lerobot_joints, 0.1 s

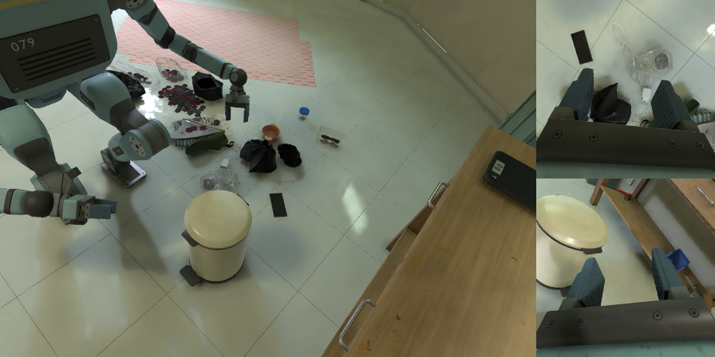R joints -5 31 -29 117 -125 15 -77, 478 -134 556, 70 70 -13, 56 -43 71, 59. L joints -30 33 24 109 66 -69 101, 353 528 446, 40 -37 -84, -87 -45 -21, 71. Torso joints 9. Camera 1061 -280 1373, -32 54 -77, 75 65 14
{"right_j1.pos": -5.2, "right_j2.pos": 30.9, "right_j3.pos": -29.2, "right_j4.pos": 116.7, "right_j5.pos": -125.1, "right_j6.pos": 14.6, "right_j7.pos": -77.1, "right_grip.pos": 63, "left_j1.pos": -30.4, "left_j2.pos": 33.2, "left_j3.pos": 23.8, "left_j4.pos": 108.8, "left_j5.pos": 66.3, "left_j6.pos": -68.8, "left_j7.pos": 100.6, "left_grip.pos": 76, "t1.pos": 9.3}

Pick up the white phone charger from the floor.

{"right_j1.pos": -2.1, "right_j2.pos": 33.3, "right_j3.pos": -34.9, "right_j4.pos": 112.2, "right_j5.pos": -125.4, "right_j6.pos": 7.0, "right_j7.pos": -83.4, "right_grip.pos": 63, "left_j1.pos": -29.8, "left_j2.pos": 32.6, "left_j3.pos": 18.8, "left_j4.pos": 105.7, "left_j5.pos": 57.7, "left_j6.pos": -66.6, "left_j7.pos": 101.3, "left_grip.pos": 76, "t1.pos": 9.3}
